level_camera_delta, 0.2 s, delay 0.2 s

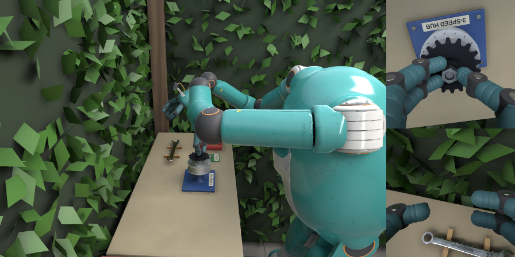R -124 460 1240, -78 60 -17, -20 0 98, 40, tips 0 -29 130, 12 28 130, -12 28 130. L 20 517 1034, 0 100 -1, -28 -1 -96, 11, tips 0 14 145, 12 -12 147, -12 -15 147. Base. Camera 652, 0 39 92, 100 1 0

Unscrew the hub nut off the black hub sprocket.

R500500500500500500501t500499500i500500500m500500500 L498500501500545500511t500506500i500493500m500495500 B500500500
